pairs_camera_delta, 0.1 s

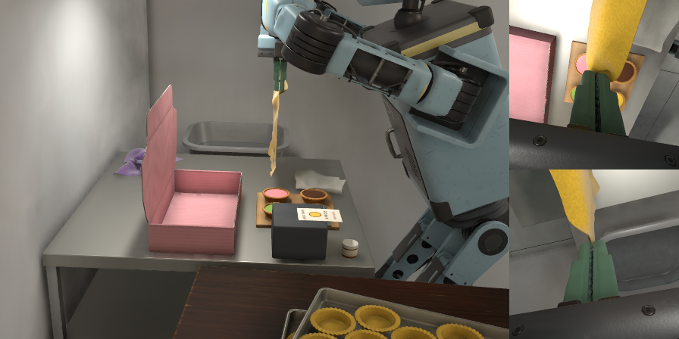R 68 -288 1646, -4 94 35, -100 -5 1, 1. L 61 -208 1430, -3 94 35, 100 4 -2, 2. Base. Camera 580, 3 -94 -35

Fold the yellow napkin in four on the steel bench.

R: position x=+0 y=+0 z=+0 grip=-1 | L: position x=+0 y=+0 z=+0 grip=-2
